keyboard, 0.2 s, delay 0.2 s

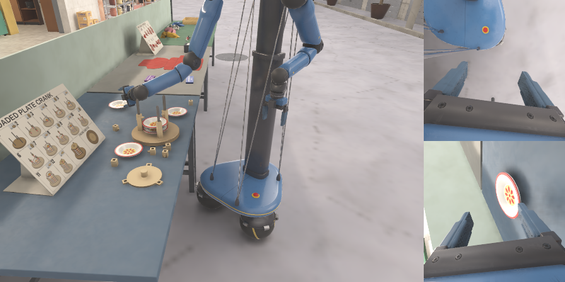R -489 601 1521, -62 39 68, 26 92 -29, 83. L 315 618 1287, 0 100 0, 73 0 -68, 94. Base. Camera 681, 1 50 87, 100 -1 0

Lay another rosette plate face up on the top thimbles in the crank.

R> f1
